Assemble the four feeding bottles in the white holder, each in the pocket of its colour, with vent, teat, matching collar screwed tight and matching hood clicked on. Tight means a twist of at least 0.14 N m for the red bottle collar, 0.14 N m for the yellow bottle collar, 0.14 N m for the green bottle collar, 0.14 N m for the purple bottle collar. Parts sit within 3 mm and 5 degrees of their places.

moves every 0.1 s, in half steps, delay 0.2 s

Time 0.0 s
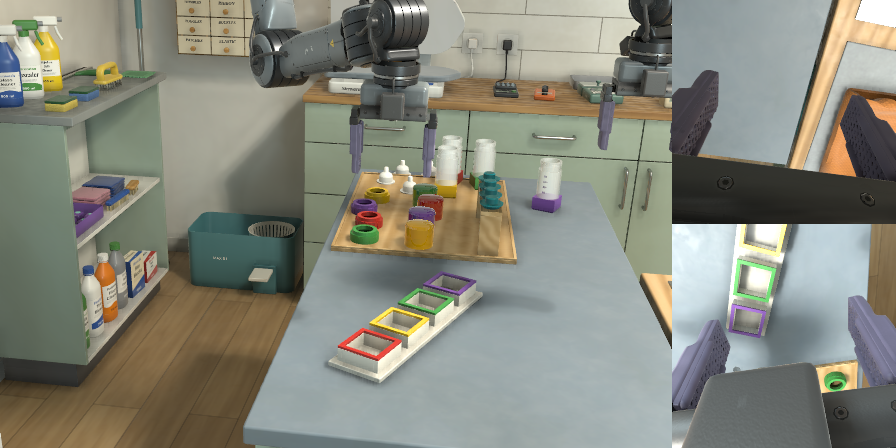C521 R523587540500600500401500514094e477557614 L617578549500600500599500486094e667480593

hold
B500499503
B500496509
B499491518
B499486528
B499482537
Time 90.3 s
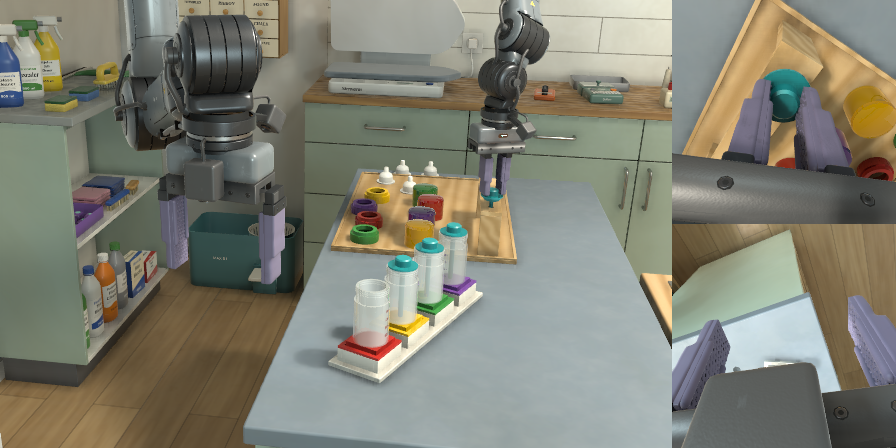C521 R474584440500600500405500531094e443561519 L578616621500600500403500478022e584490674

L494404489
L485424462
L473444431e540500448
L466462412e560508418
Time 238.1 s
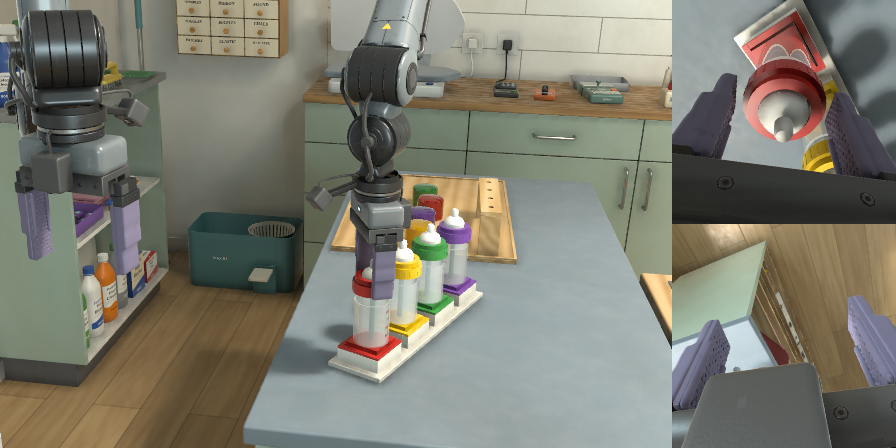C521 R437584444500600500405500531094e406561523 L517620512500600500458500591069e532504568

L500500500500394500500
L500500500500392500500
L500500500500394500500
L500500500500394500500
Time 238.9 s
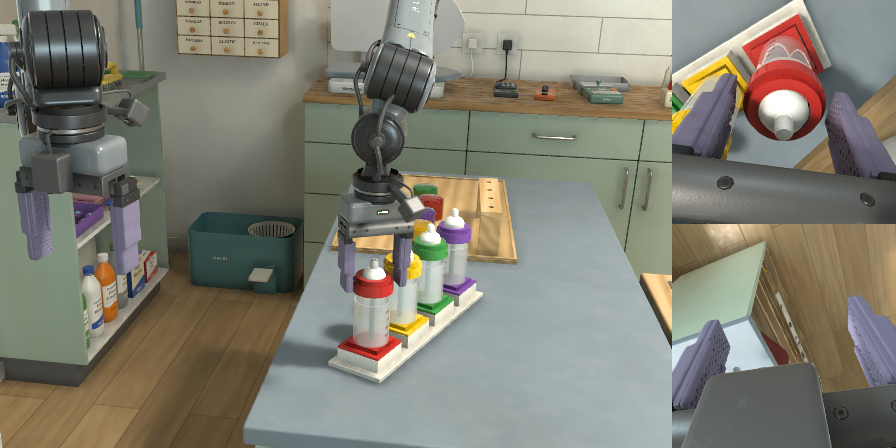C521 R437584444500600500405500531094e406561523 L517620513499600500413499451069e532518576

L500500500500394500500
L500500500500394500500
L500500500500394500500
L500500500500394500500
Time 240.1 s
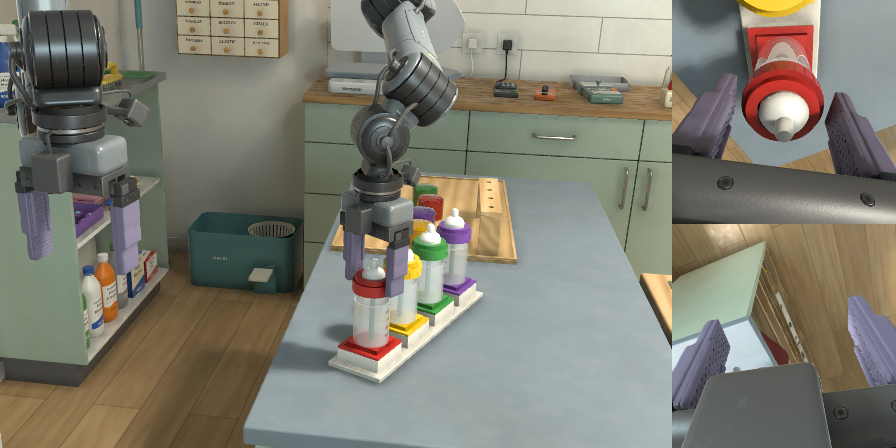C521 R437584444500600500405500531094e406561523 L517620513500600500569500428069e526531583

hold
hold
hold
hold
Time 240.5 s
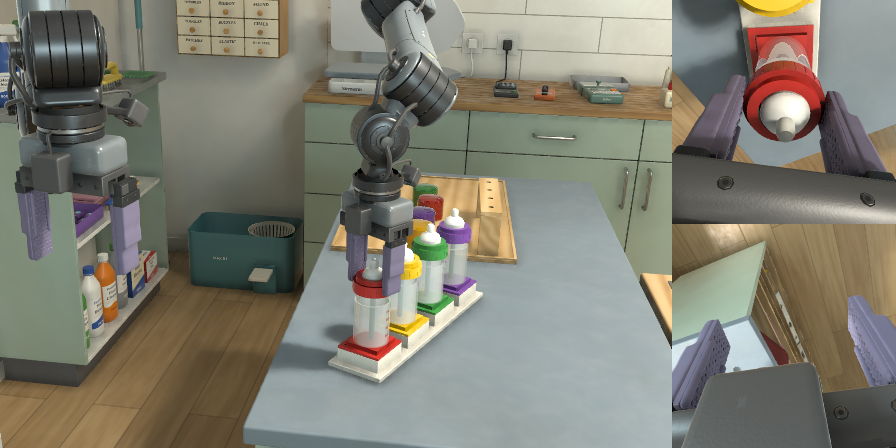C521 R437584444500600500405500531094e406561523 L517620513500600499569500427057e526531583

L500500500500522500492
L500500500500564500500
L500500500500594500500
L500500500500602500500
L500500500500602500500
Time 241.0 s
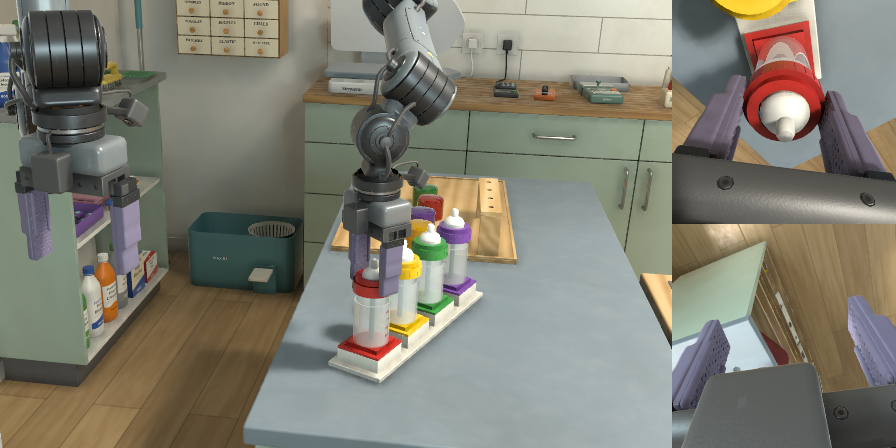C521 R437584444500600500405500531094e406561523 L517620513500600499542500409057e528528582

L500500500500602498500
L500500500500600498500
L500500500502600500500
L500500500502602498500
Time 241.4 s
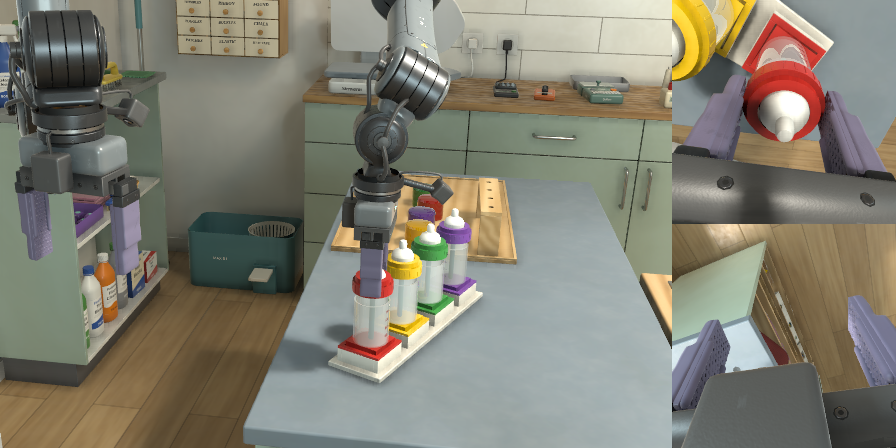C521 R437584444500600500405500531094e406561523 L517620513500600499464499407057e530523579

L500500502500602498500
L502500502500602498500
L502500500500602498500
L500500500502602498500
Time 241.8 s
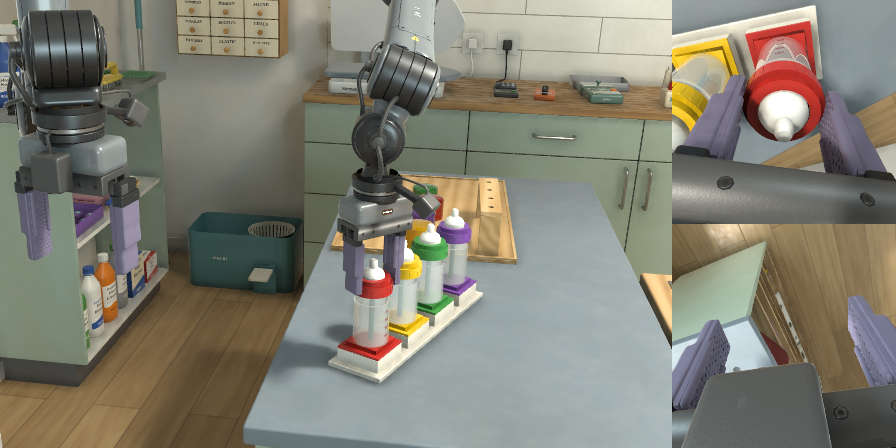C521 R437584444500600500405500531094e406561523 L516620512499600499409499459057e532517576

L502500500500602498500
L502502500500602498500
L502502500500600498500
L502502500500600498500
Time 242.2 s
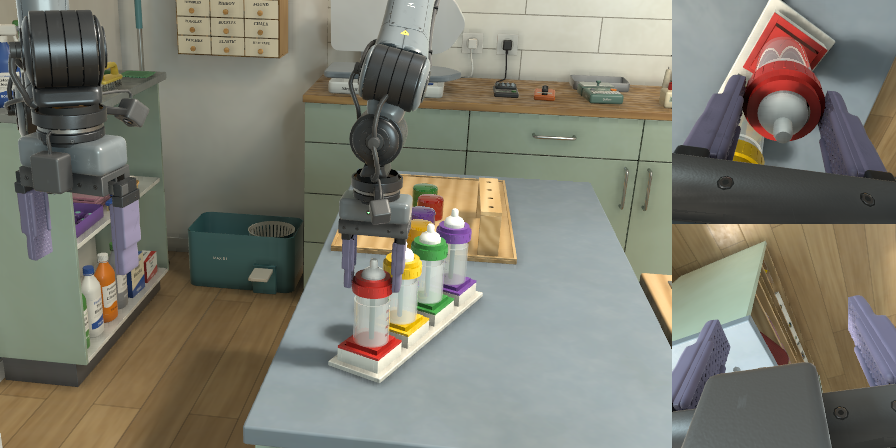C521 R437584444500600500405500531094e406561523 L517621513499600500407499537057e532511572

L502502500498602498500
L500502500498602498500
L500502500498600498500
L502502498498578498500
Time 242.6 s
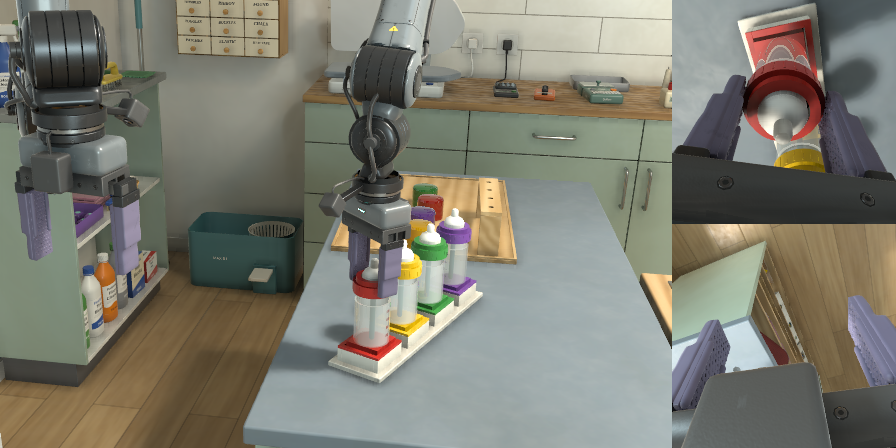C521 R437584444500600500405500531094e406561523 L517621513499600500460499592057e532504568

L502502498498536498500
hold
hold
L500502498498500500512
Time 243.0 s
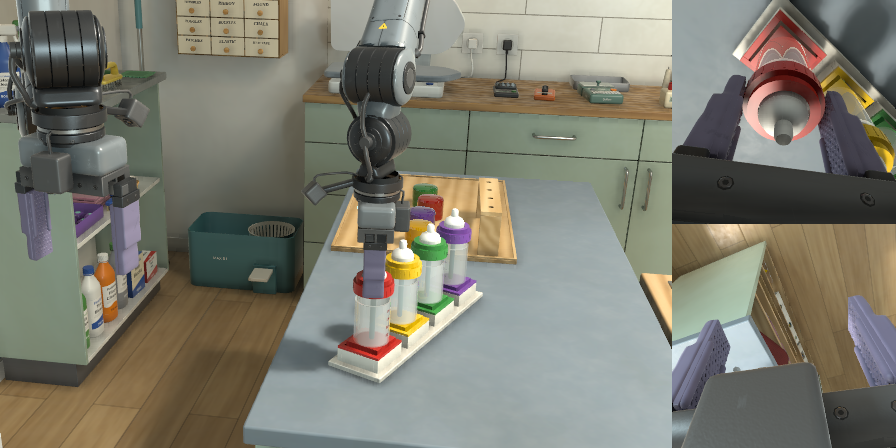C521 R437584444500600500405500531094e406561523 L517621513500600500505500600057e531501566

hold
hold
hold
hold
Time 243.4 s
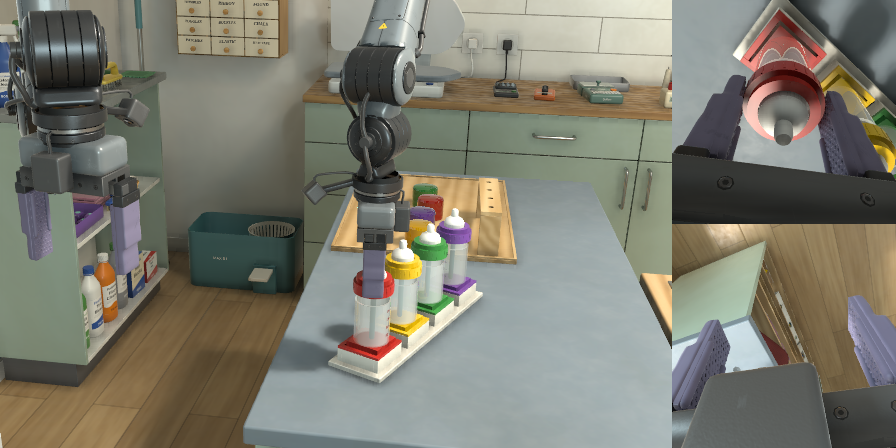C521 R437584444500600500405500531094e406561523 L517621513500600500506500600062e531501566

L500500500500498500500
L500500500500492500500
L500500500500456500500
L500500500500418500500
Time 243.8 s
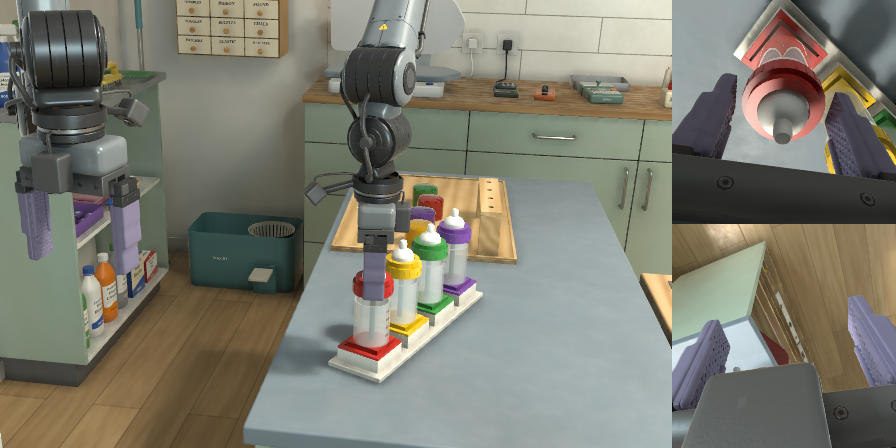C521 R437584444500600500405500531094e406561523 L517621513500600500503500600069e531501566

L498500500500402500500
L500500500500398500500
L500500500500398500500
L500500500500400500500
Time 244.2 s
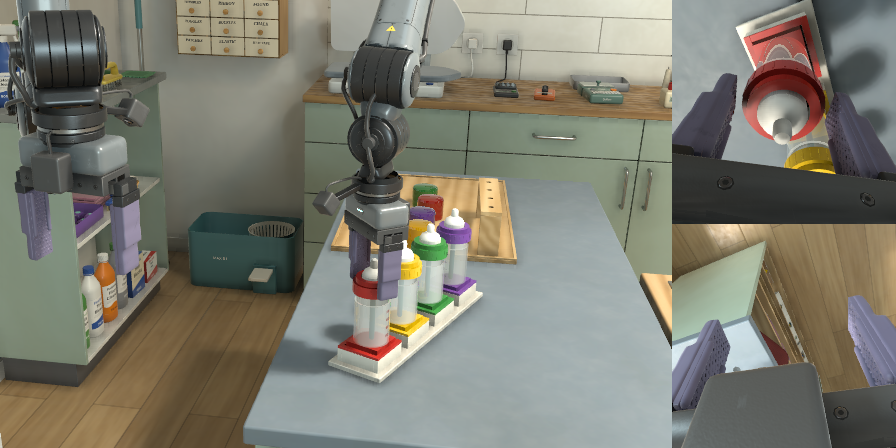C521 R437584444500600500405500531094e406561523 L517621513500600500437500578069e532507570

L500500500500400500500
L500500500500400500500
L500500500500400500500
L500500498500400500500
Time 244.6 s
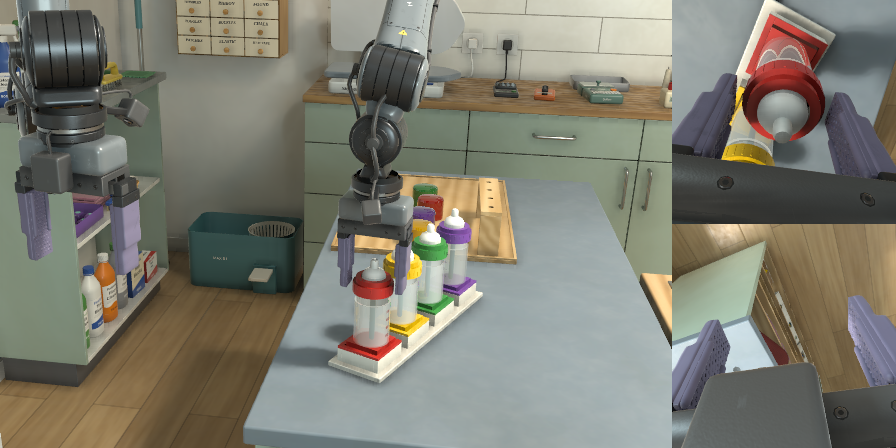C521 R437584444500600500405500531094e406561523 L517621513500600500401500510069e532514574

L500500500500400500500
L500500500500400500500
L500500500500400500500
L500500500500400500500
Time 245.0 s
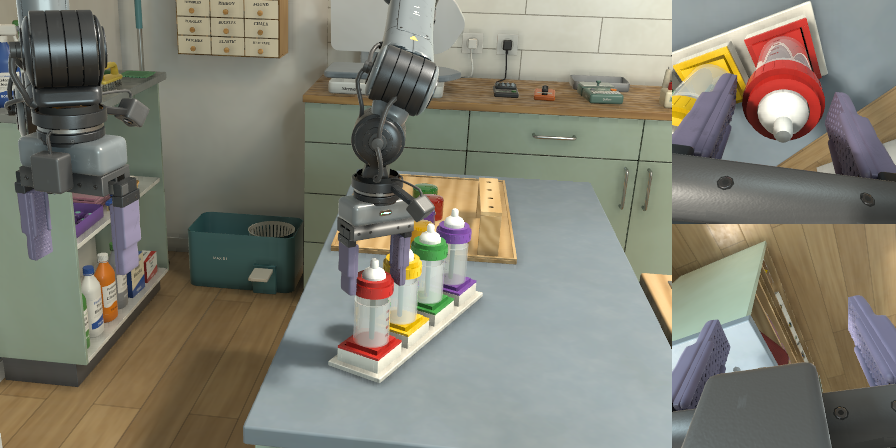C521 R437584444500600500405500531094e406561523 L517621512500600500422500437069e531520577

L500500500500400500500
L500500500500400500500
L500500500500400500500
L500500500500398500500
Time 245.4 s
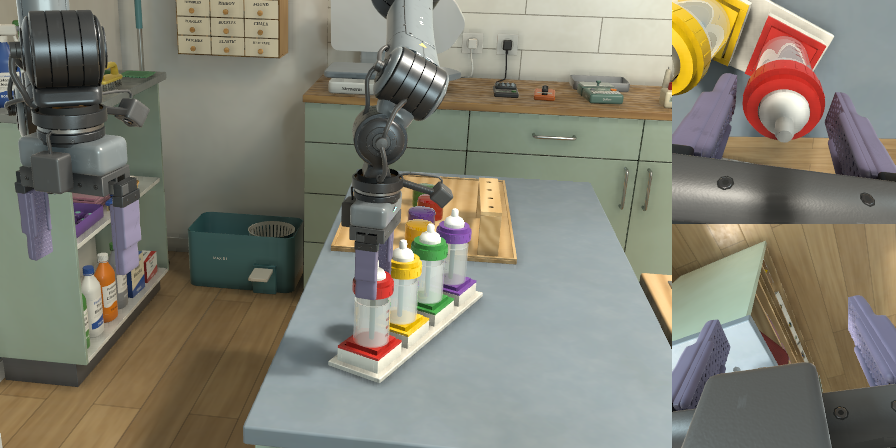C521 R437584444500600500405500531094e406561523 L517621512500600500489500401069e529525580

L500500500500398500500
L500500500500408500500
L500502500500444500500
L500500500500482500500
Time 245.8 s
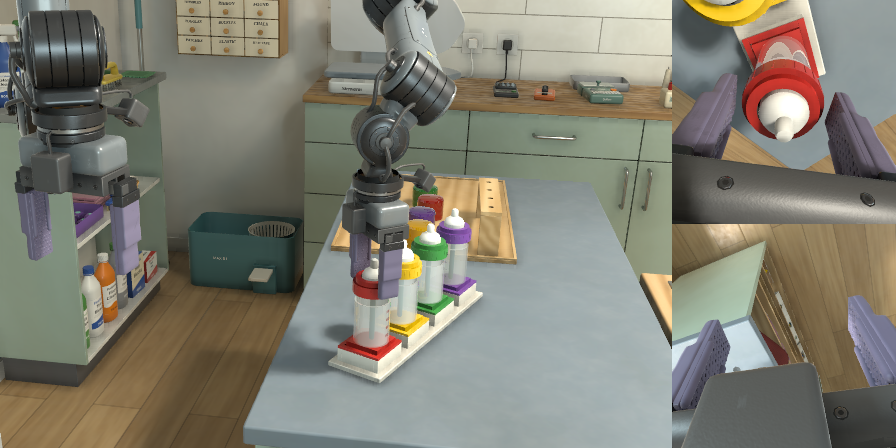C521 R437584444500600500405500531094e406561523 L517621513500600500560500420069e526530583

hold
L500500498500500500481
hold
hold
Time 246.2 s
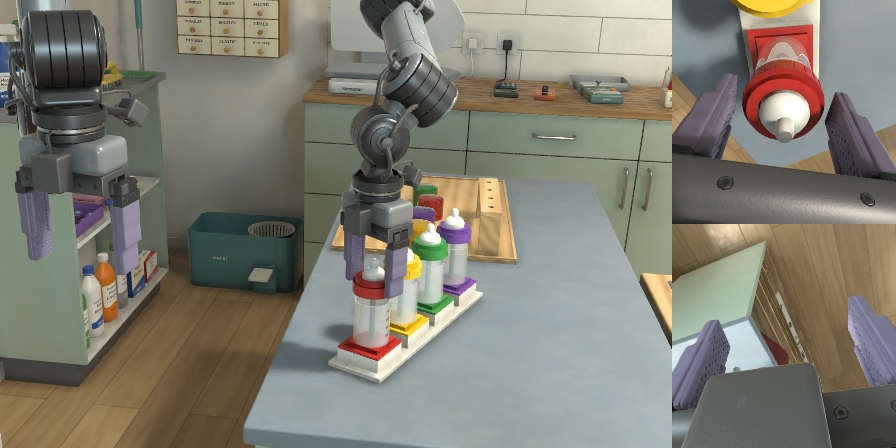C521 R437584444500600500405500531094e406561523 L517621513500600500567500426069e525531583

hold
hold
hold
L500500500500508500500
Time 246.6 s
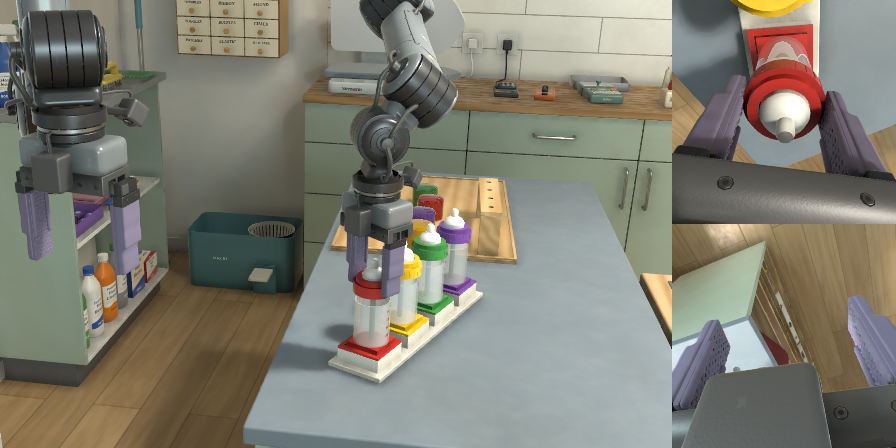C521 R437584444500600500405500531094e406561523 L517621513500600500567500426056e525531583

L500500500500544500493
L500500500500582500504
L500500500500598500500
L500500500500602500500
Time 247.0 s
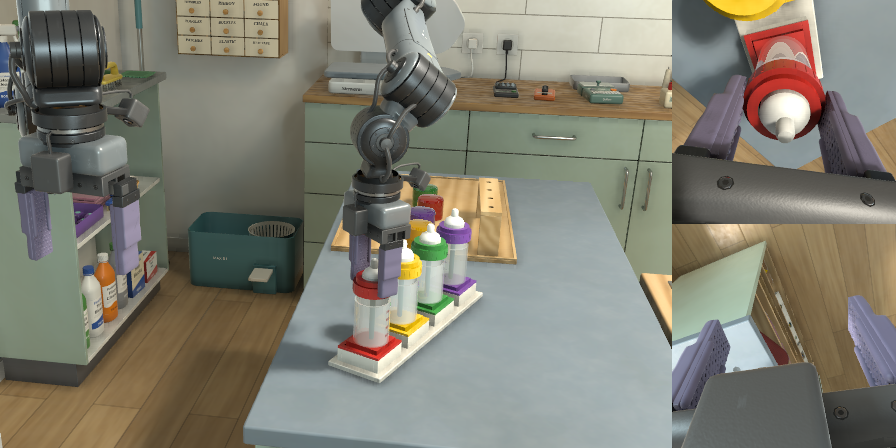C521 R437584444500600500405500531094e406561523 L517621512500600500539500408056e527529582

L500500500500602500500
L500500500500602500500
L500500500500602498500
L500500500500602498500
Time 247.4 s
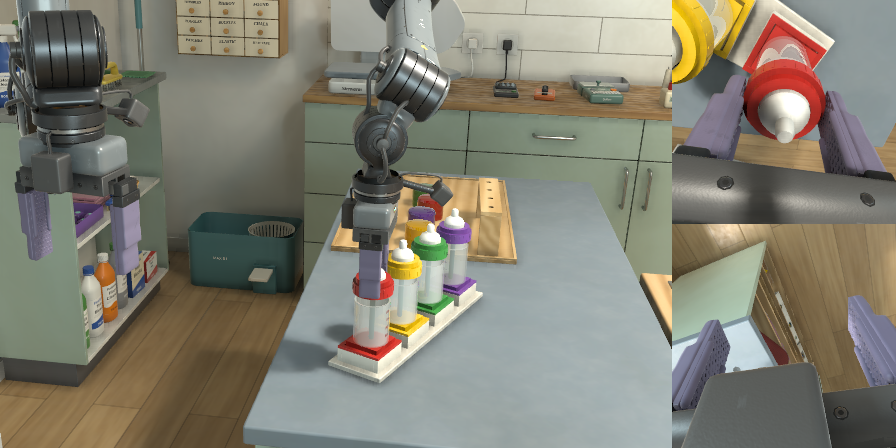C521 R437584444500600500405500531094e406561523 L517621512499600500462500408056e529524579

L500500500500602500500
L502500500500600500500
L502500500500600500500
L502500500500602498500
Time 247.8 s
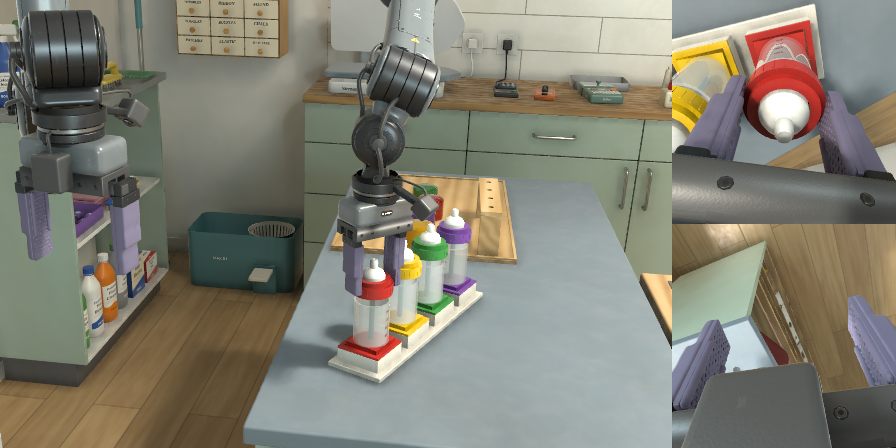C521 R437584444500600500405500531094e406561523 L516621512499600500408499462056e531518576

L500502500500602498500
L502502500500602498500
L502502500500600498500
L502502500500602498500
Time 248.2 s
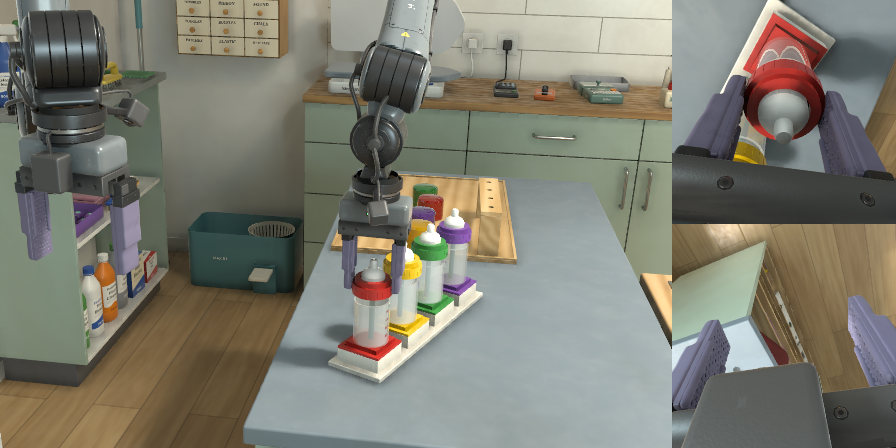C521 R437584444500600500405500531094e406561523 L516621513499600500408499539056e532512573

L502502500500602498500
L502502500500600498500
L502502500498602498500
L500502500498596498500
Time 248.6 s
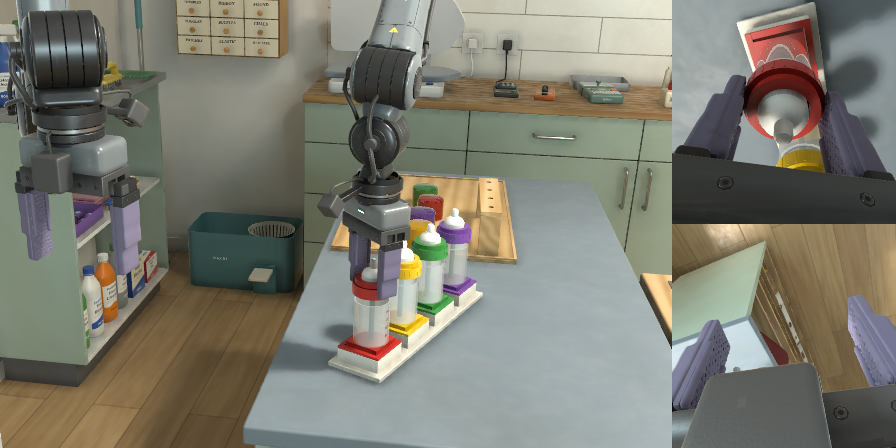C521 R437584444500600500405500531094e406561523 L517621513499600500462499593056e531505568

L500500500500560500500
L498500500500524500490
L498500500500506500490
hold
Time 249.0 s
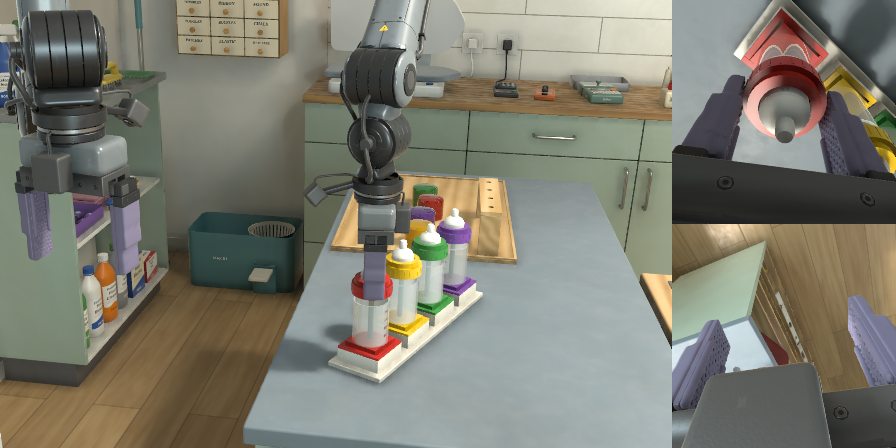C521 R437584444500600500405500531094e406561523 L517621513500600500506500600057e531501566

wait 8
L498500500500504500512
hold
hold
L498500500500502502500
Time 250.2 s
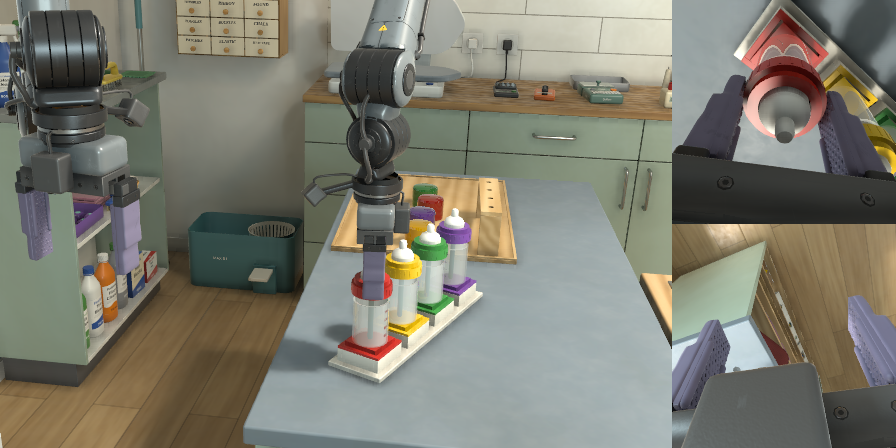C521 R437584444500600500405500531094e406561523 L517621513500600500506500600057e531501566

hold
hold
hold
hold
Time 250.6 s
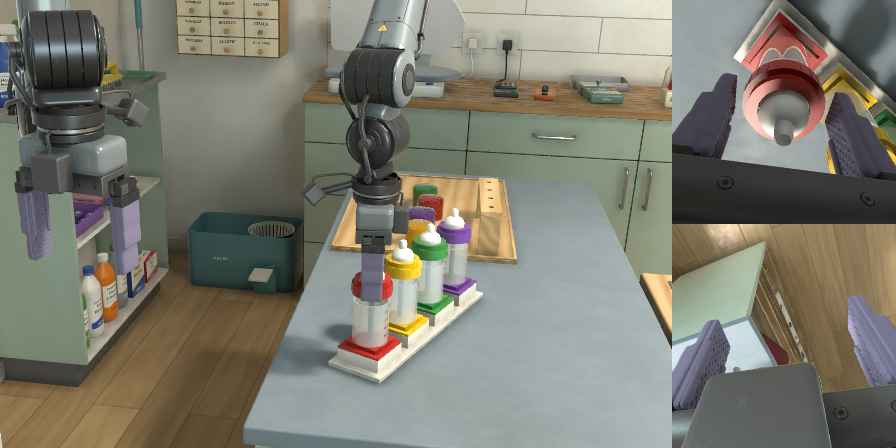C521 R437584444500600500405500531094e406561523 L516621513500600500507500600069e531501566

hold
hold
L502500500
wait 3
L500474500
L500446502
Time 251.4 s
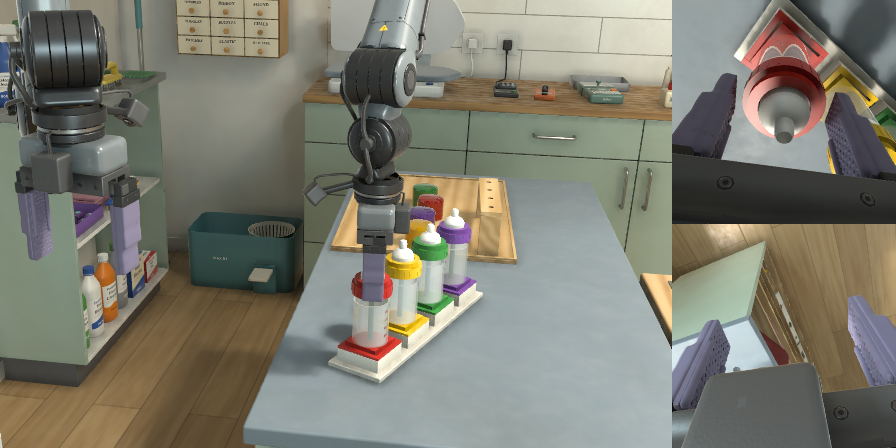C521 R437584444500600500405500531094e406561523 L517621513500600500507500600069e531501566

L503420506
L504412518500498500505
L513440551500488500500
L519478584502474500500
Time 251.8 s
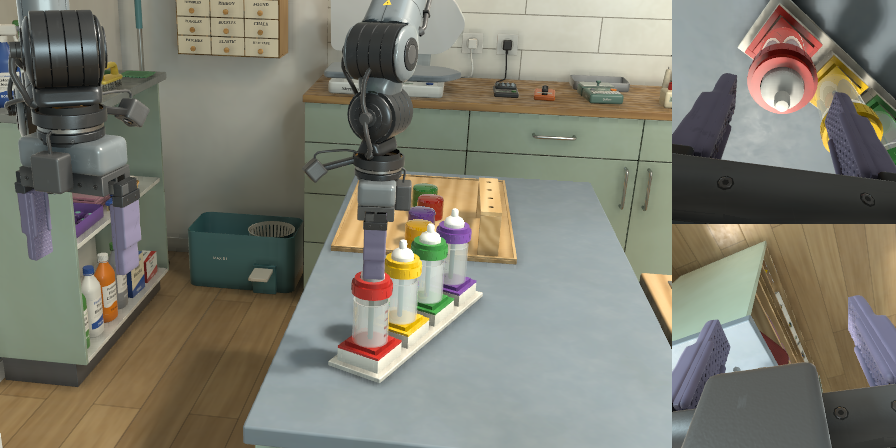C521 R437584444500600500405500531094e406561523 L517608514500600499507501600069e538489569

L521496598502468502500
L522500596500466502500e552494572
L522502596500464500500
L520502596500462500500
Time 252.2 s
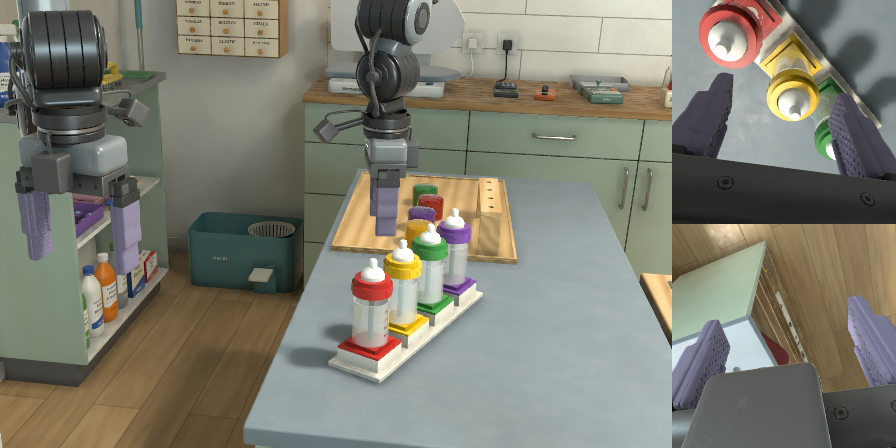C521 R437584444500600500405500531094e406561523 L521602532500600500488500599074e551486584

L520502594500464500500
L522502594500464500500
L522508594500464502500e527520601
L522518596502464502500e522528608
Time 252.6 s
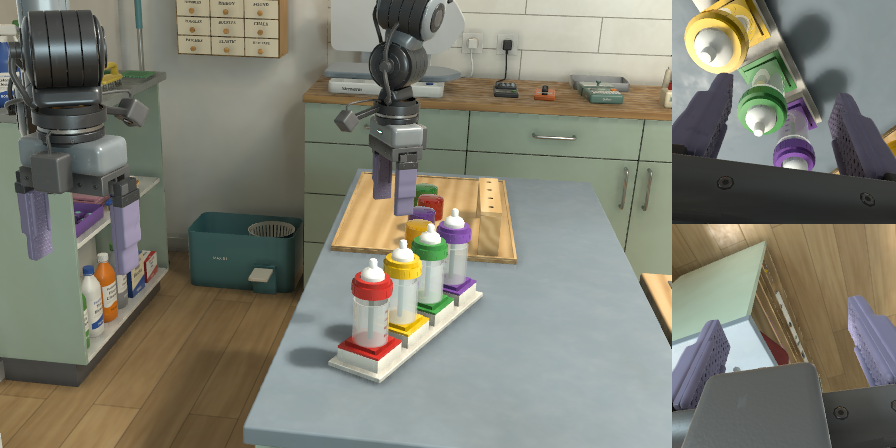C521 R437584444500600500405500531094e406561523 L526602553500600499460501592074e560486603

L520526596502464500500e513524599
L520530592500464500500e504528606
L522534594500464500500e496528609
L522534596500464500500e489520604
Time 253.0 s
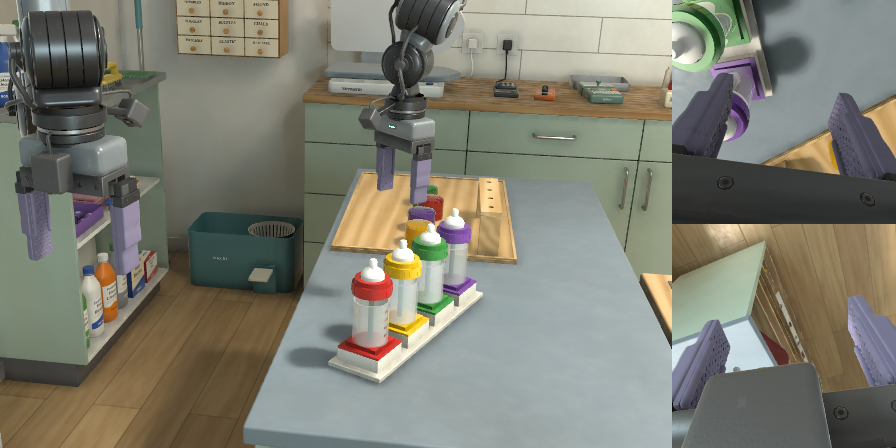C521 R437584444500600500405500531094e406561523 L531607574500600500436500577074e563492627

L520534594500464500500e480522609
L522534596500464500500
L522534596500464500500
L522532594500464500500
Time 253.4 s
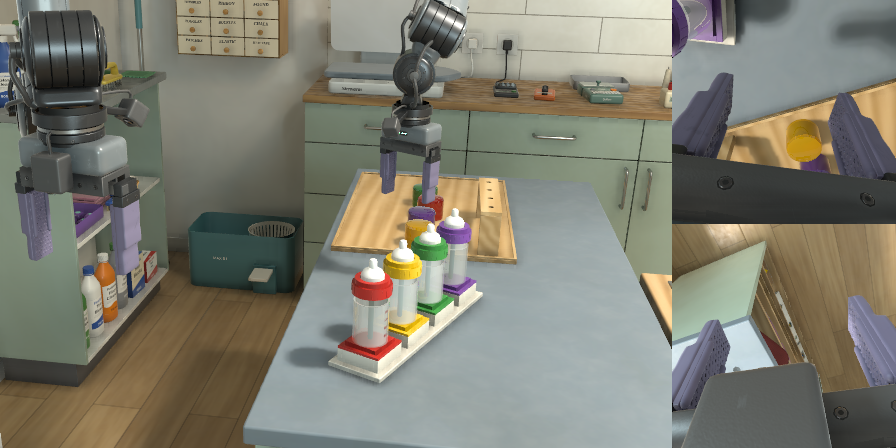C521 R437584444500600500405500531094e406561523 L536614596500600500417500555074e559497651

L522532594500464500500
L522534596500464500500e464498577
L520534596500464500500
L522532594500464500500
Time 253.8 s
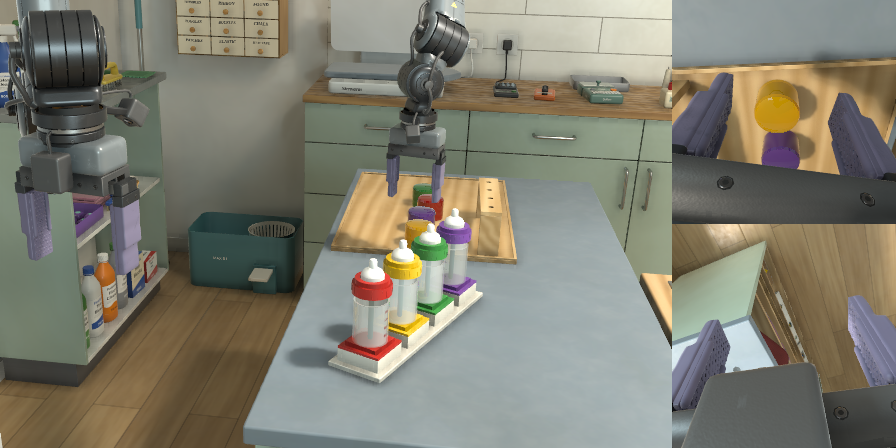C521 R437584444500600500405500531094e406561523 L541622617500600500405500530074e552496669

L522532592500466500500
L519530588500466500500
L515524573500472500500
L513518553500480500500
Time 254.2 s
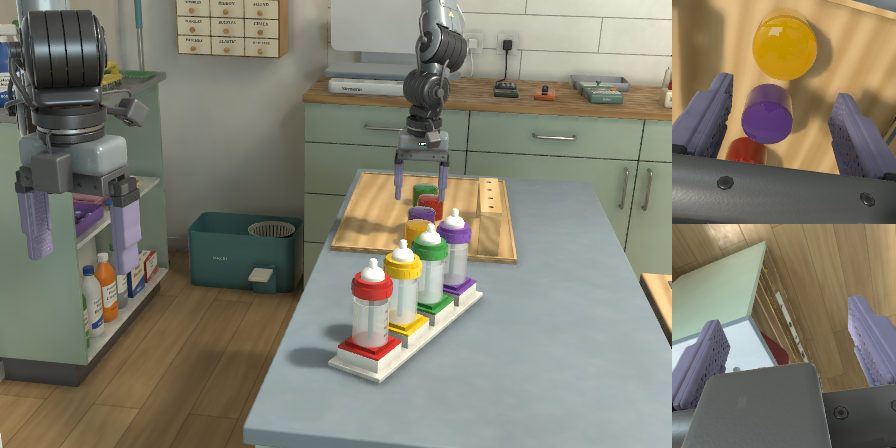C521 R437584444500600500405500531094e406561523 L545629638499600500400499503074e546495678

L507510525500490498500
L503502508
L500500500500500500500
hold
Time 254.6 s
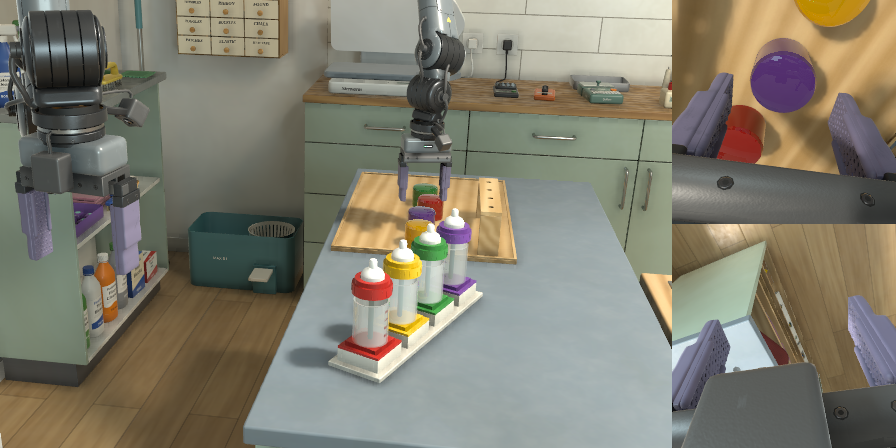C521 R437584444500600500405500531094e406561523 L548632648500600500401500490074e544495681

L500502498
L500516500
L502534500
L500546498
L498550498
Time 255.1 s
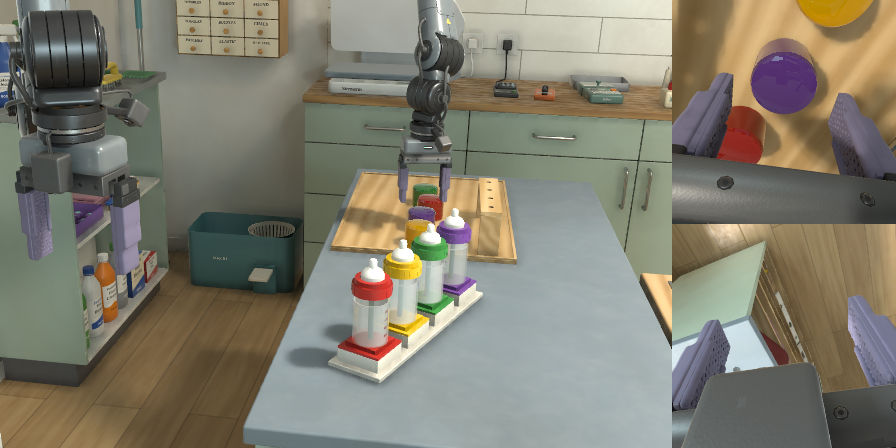C521 R437584444500600500405500531094e406561523 L548635648500600500401500490074e545497678

L498546500e499536480
L500534500
L500518502
hold
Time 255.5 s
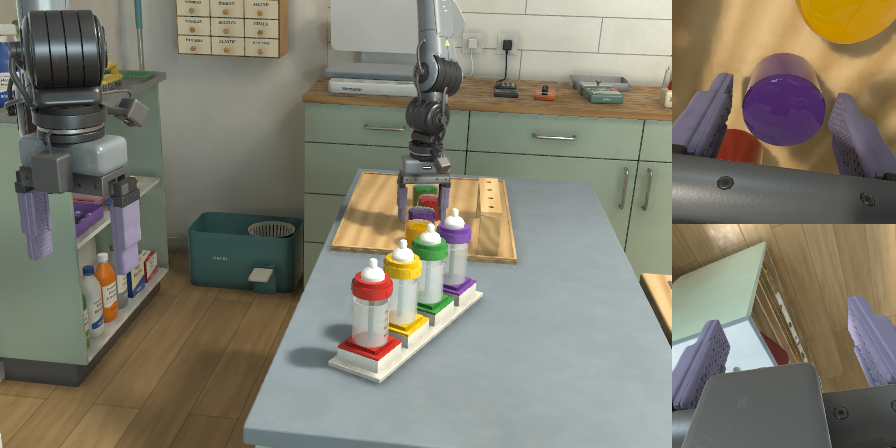C521 R437584444500600500405500531094e406561523 L548645647500600500401500490074e546505673

hold
L500500500500500500472
hold
hold
hold
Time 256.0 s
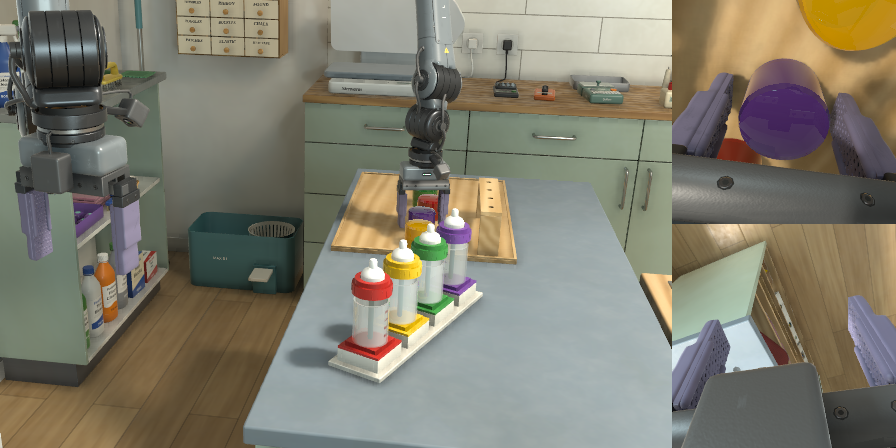C521 R437584444500600500405500531094e406561523 L548647647500600500400500490074e546506673

hold
hold
hold
hold
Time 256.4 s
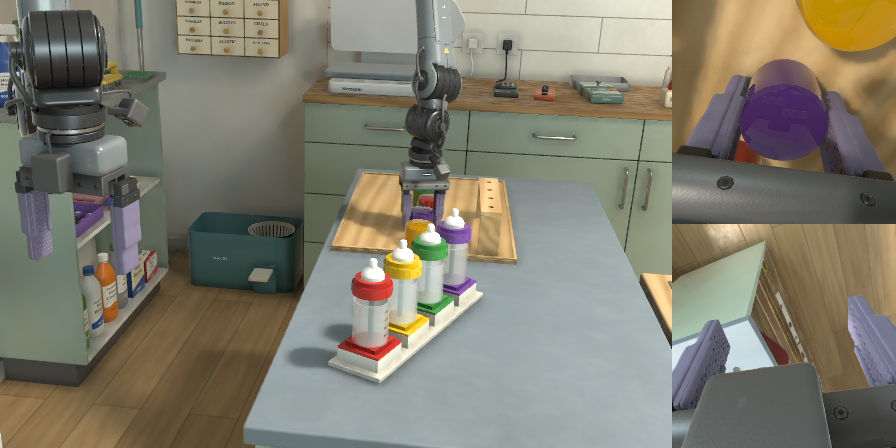C521 R437584444500600500405500531094e406561523 L548647647500600500400500490054e546506673

L500476500
L500450498
L501430494
L502420482
L504434451
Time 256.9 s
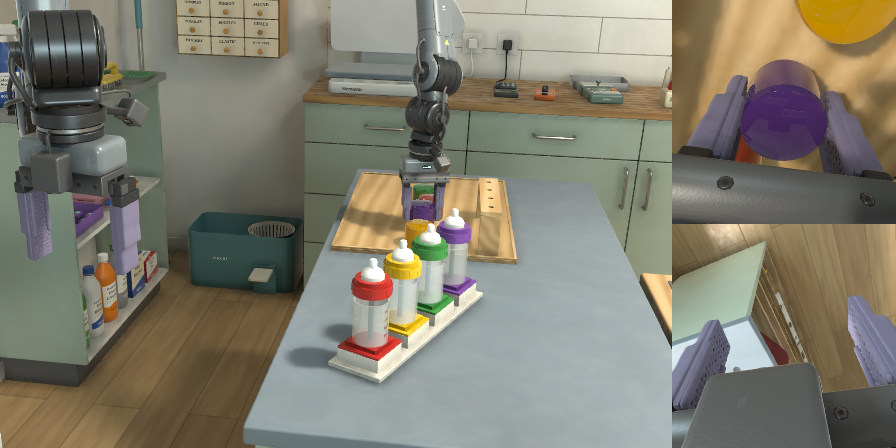C521 R437584444500600500405500531094e406561523 L548639647500600500400500490054e545498678

L504454421
L504462405
L506462406
L506462408
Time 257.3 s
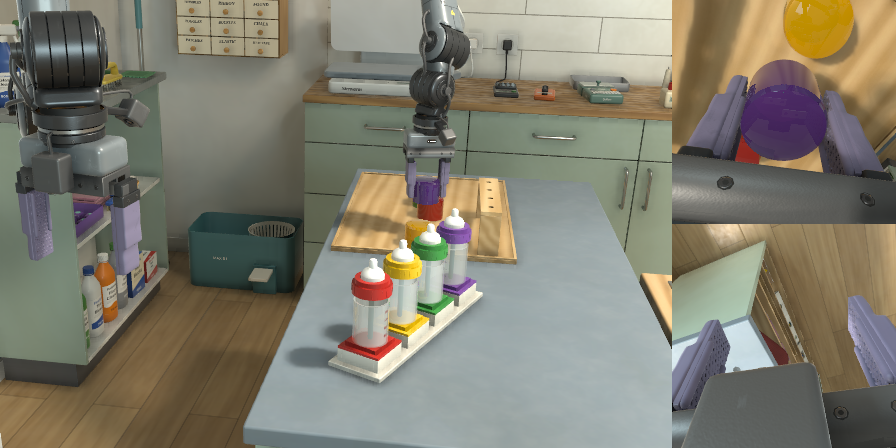C521 R437584444500600500405500531094e406561523 L549626634500600500400500490054e546495678

L504464407e532506448
L506464408
L506462408
L504464409
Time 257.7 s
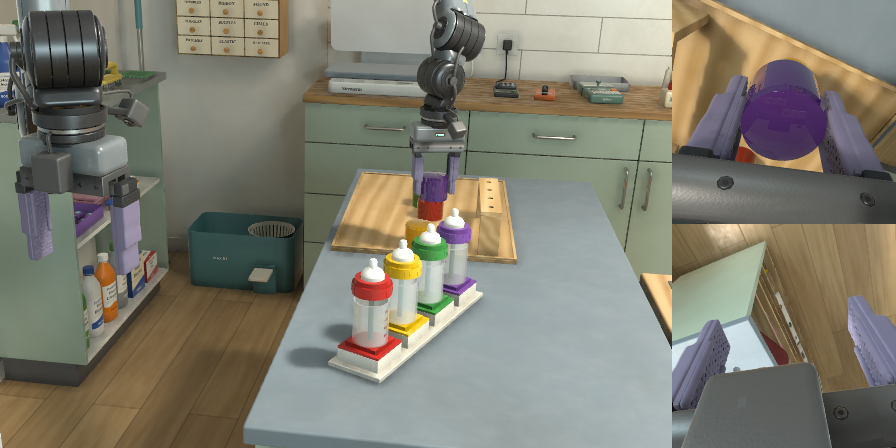C521 R437584444500600500405500531094e406561523 L550617614500600500400500490054e553496667

L504464407
L506464406
L506466406
L506472408
